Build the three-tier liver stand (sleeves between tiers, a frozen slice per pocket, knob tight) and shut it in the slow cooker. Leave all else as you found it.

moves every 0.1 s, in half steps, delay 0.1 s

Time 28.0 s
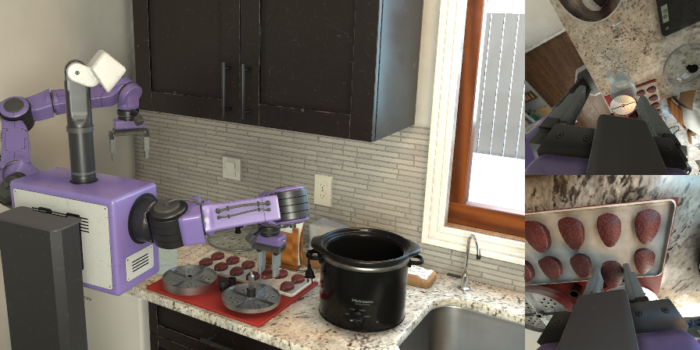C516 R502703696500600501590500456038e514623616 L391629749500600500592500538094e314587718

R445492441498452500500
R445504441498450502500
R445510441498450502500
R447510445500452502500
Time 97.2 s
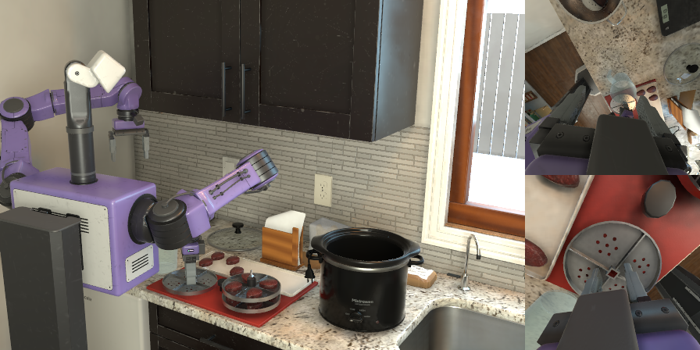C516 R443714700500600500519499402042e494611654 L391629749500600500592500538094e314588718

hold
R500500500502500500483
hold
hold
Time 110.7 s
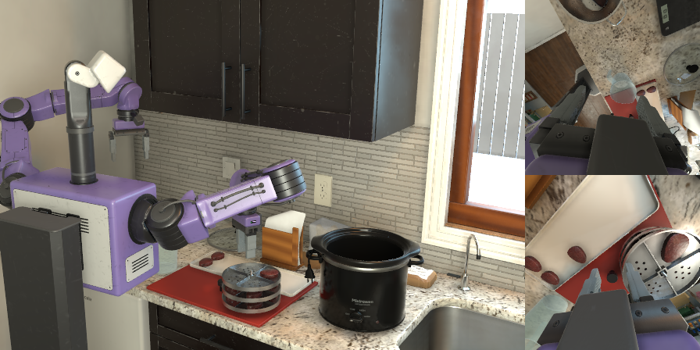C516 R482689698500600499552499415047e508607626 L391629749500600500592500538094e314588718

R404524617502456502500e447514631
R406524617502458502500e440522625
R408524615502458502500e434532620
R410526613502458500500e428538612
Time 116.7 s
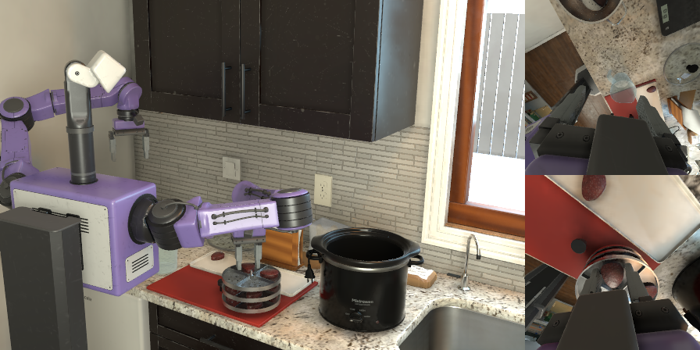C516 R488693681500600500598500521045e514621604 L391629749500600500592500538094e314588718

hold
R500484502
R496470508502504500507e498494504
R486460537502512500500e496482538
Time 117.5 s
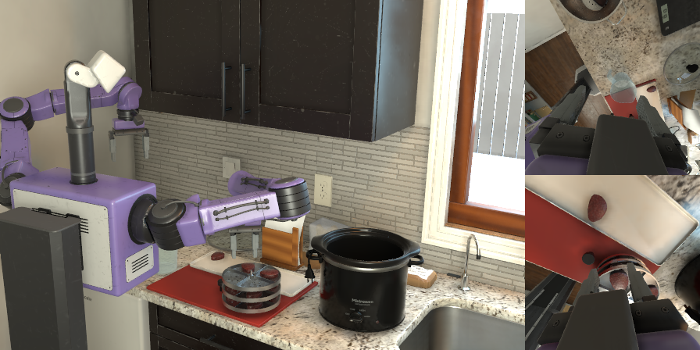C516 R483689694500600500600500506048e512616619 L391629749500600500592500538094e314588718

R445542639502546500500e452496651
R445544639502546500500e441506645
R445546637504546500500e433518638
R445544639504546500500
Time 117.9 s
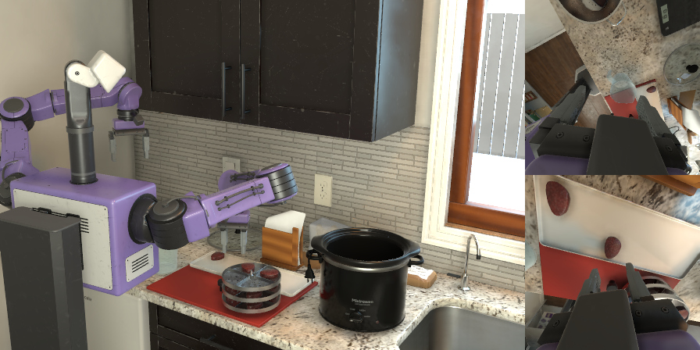C516 R474695716500600499598499481048e504616642 L391629749500600500592500538094e314588718

R445544639504546500500
R447544637502544500500
R448542627502542500500
R457534604502534500500e410548579
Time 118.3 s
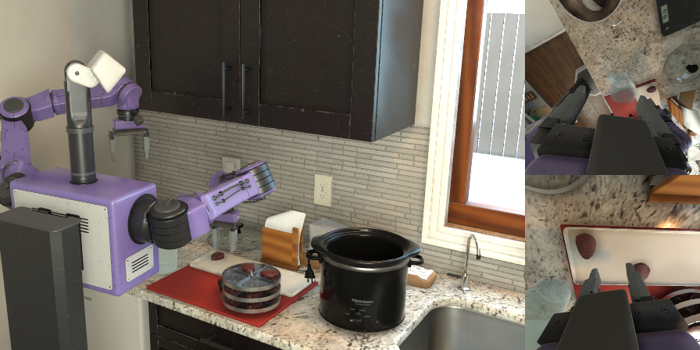C516 R466702738500600499591499458048e489621662 L391629749500600500592500538094e314588718

R470524576504526500500
R482514543
R493506520
hold
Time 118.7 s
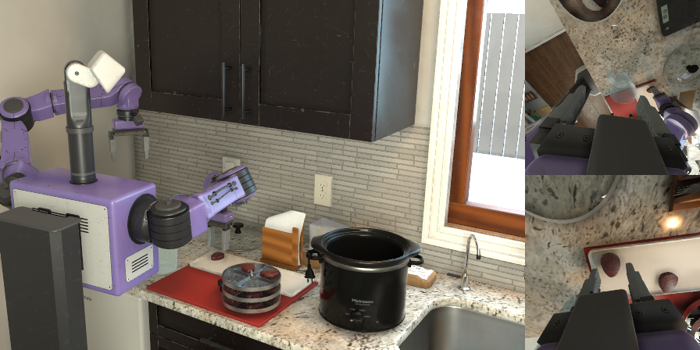C516 R461705747500600500585500448048e480626669 L391629749500600500592500538094e314588718

hold
hold
hold
R502512500
R502524502
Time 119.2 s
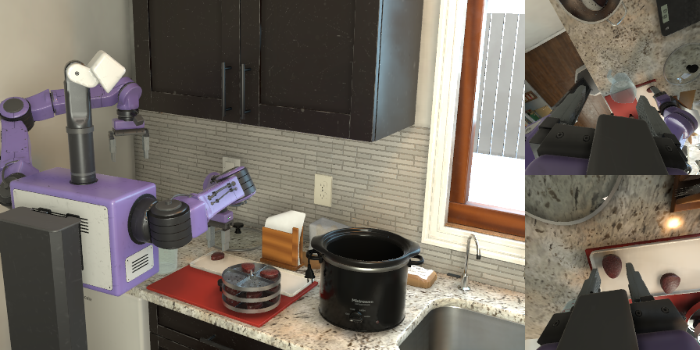C516 R461706747500600501585500448048e480626669 L391629749500600500592500538094e314588718

R502536502
R500538502498500500500
R500528500
hold
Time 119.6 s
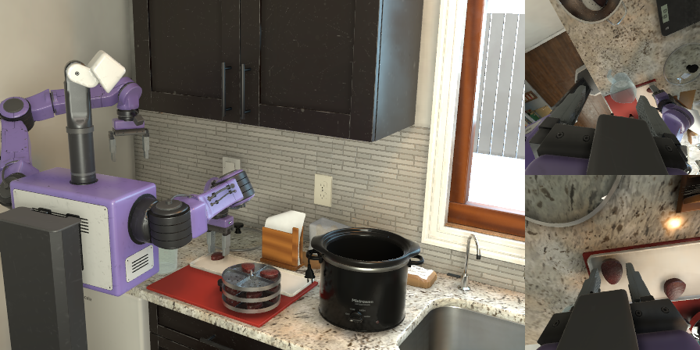C516 R462711748500600500585500448048e479629669 L391629749500600500592500538094e314588718

R500506500
R500502500500500500487
hold
hold
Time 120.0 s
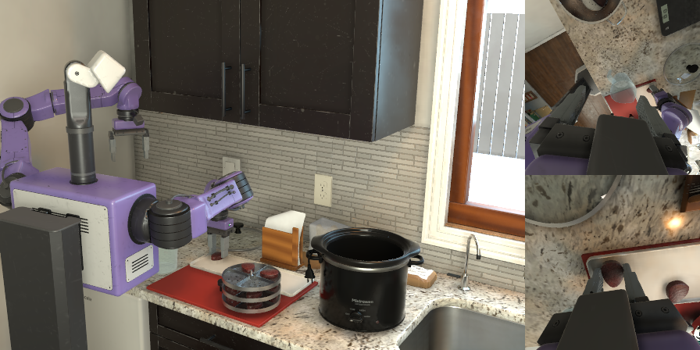C516 R462712748500600499585500448038e478630670 L391629749500600500592500538094e314588718

hold
R500500500500500500496
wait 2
R500484498
R502466494
R507434482e531458476
R512410463e548442461
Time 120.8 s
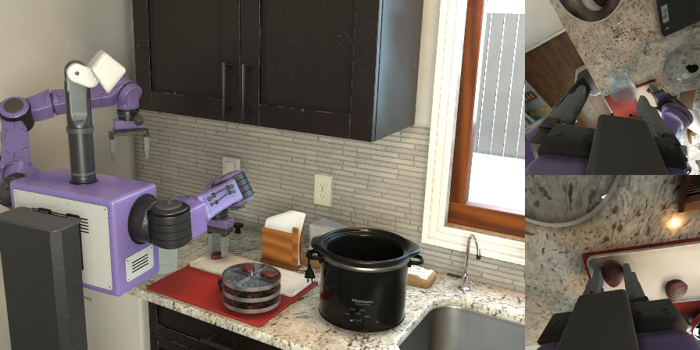C516 R462709747500600500585500448038e479627669 L391629749500600500592500538094e314588718

R522406431
R531416402500500502500
R540438378
R545458363e590448385
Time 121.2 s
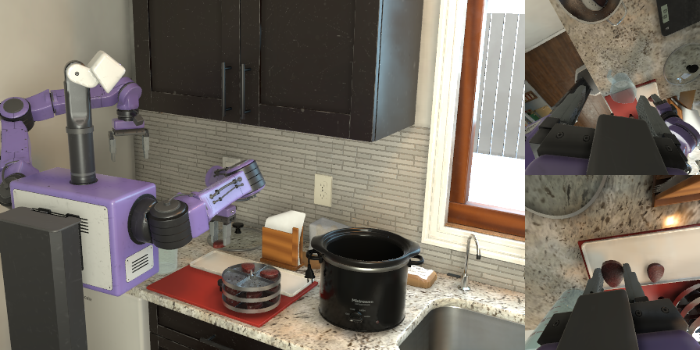C516 R465695737500600501585500448038e492616657 L391629749500600500592500538094e314588718

R547470357e584462378
R546476353e577474370
R546478353498500500500e567482364
R544478354e559492359
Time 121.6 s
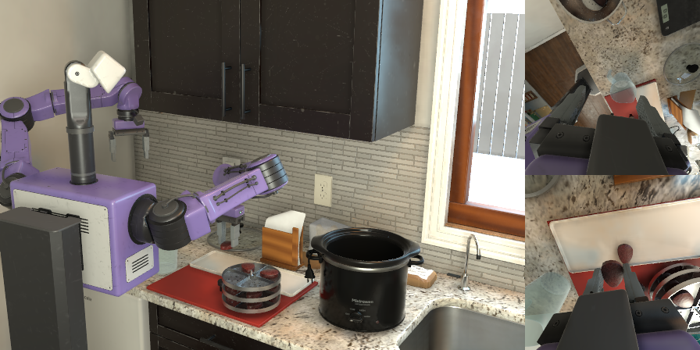C516 R473690715500600501585501448038e505610637 L391629749500600500592500538094e314588718

R546478353e548504353
R547478355e540516346
R547478355e530532340
R547480355
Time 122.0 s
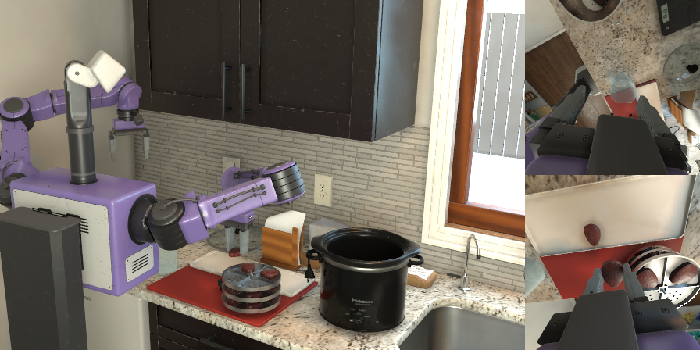C516 R481687693500600501585501448038e512612613 L391629749500600500592500538094e314588718

R545480356
R545482356
R541490362
R538500374
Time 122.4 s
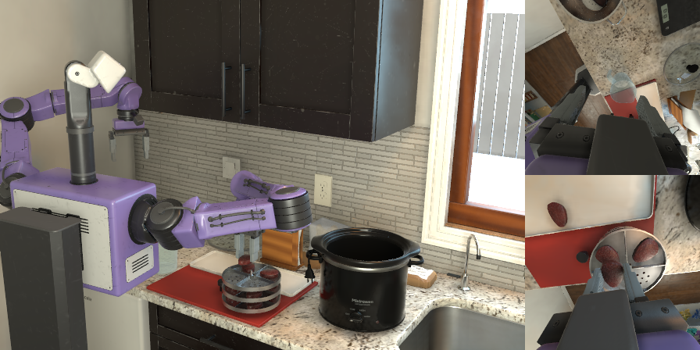C516 R489683670500600501585501447038e512626586 L391629749500600500592500538094e314588718

R527518408
R517530445
R509528474
hold
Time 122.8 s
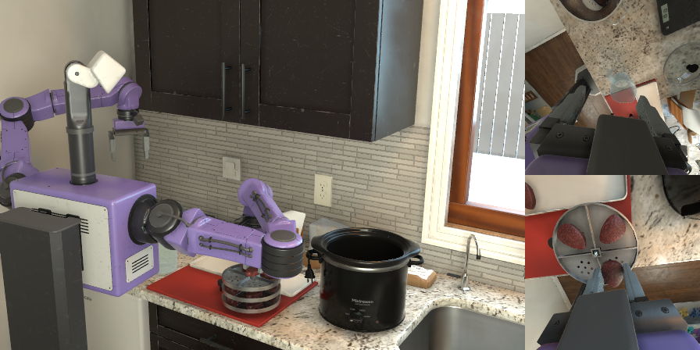C516 R493685656499600501585501448038e507638574 L391629749500600500592500538094e314588718

hold
hold
hold
R500510500
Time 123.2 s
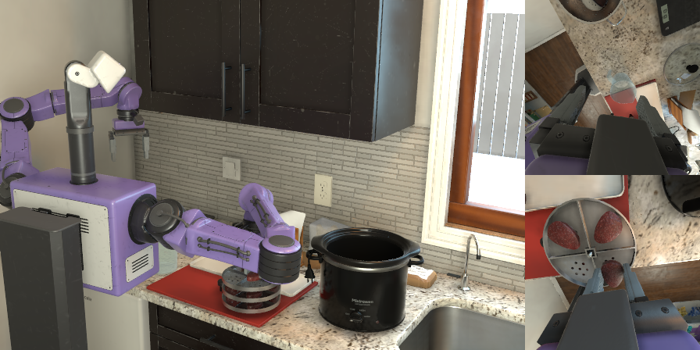C516 R493687655500600500585500448038e506640573 L391629749500600500592500538094e314588718

R500520502
R500530502
R500532502500500500510
R498524500500500500506
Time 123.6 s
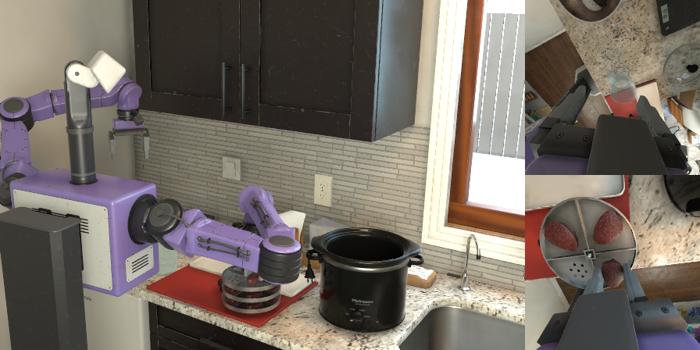C516 R493690655500600500585500448038e506640573 L391629749500600500592500538094e314588718

hold
hold
hold
R500500500
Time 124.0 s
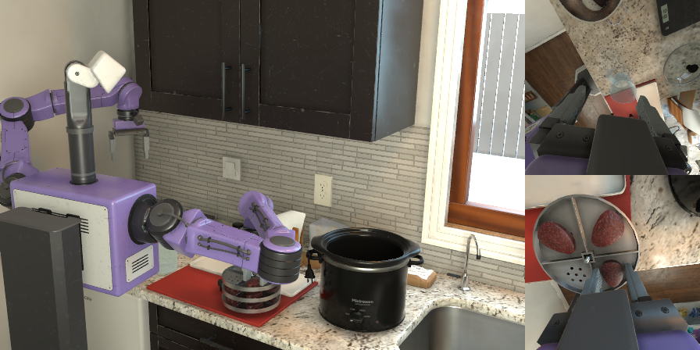C516 R493693655500600500585500448044e506640573 L391629749500600500592500538094e314588718

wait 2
R500486502
R498470508500500500504
R492456536
R484452571
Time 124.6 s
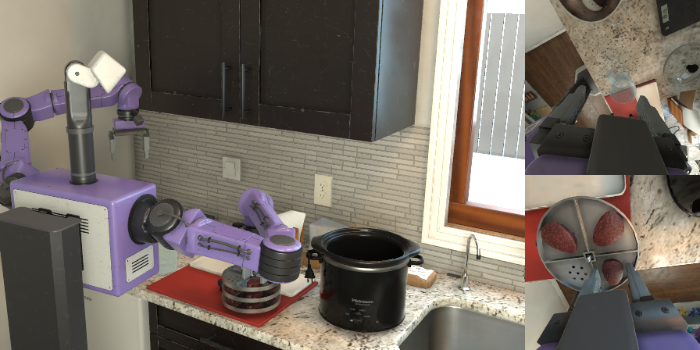C516 R493689657500600500585500448048e508638574 L391629749500600500592500538094e314588718

R475470605
R473492630e532372651
R469510642e517388665
R466518648502502500500e501414672
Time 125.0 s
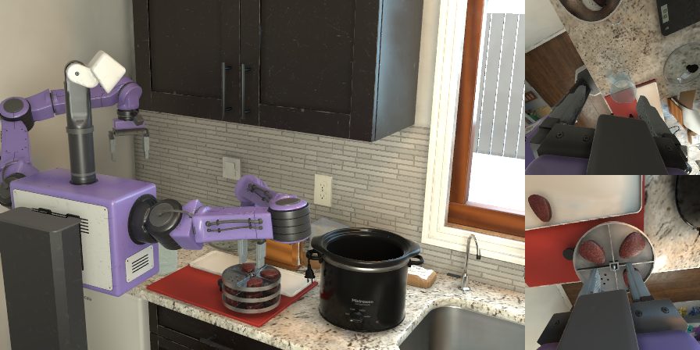C516 R489686674500600499585499447048e513618596 L391629749500600500592500538094e314588718

R464522650e487440671
R462524650e475462666
R462528650e466484658
R463538644e460502648
